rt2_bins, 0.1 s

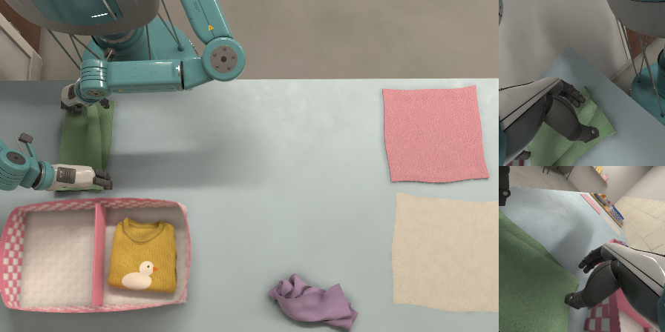R 560 27 816, 0 6 -100, 4 100 6, 59, tips 15 10 124, 21 84 125, 4 83 126. L 358 15 816, 1 14 -99, 3 99 14, 57, tips 15 -10 124, 21 -83 126, 4 -83 125. Base. Camera 818 418 2042, -23 0 -97, 1 100 0

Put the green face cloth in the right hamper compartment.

0 128 128 128 128 128 128 99 128 128 128 128 128 128 128 128 128 128 128 128 128 128 128 101 128 128 128 128 128 128 128 128 128 128 128 128
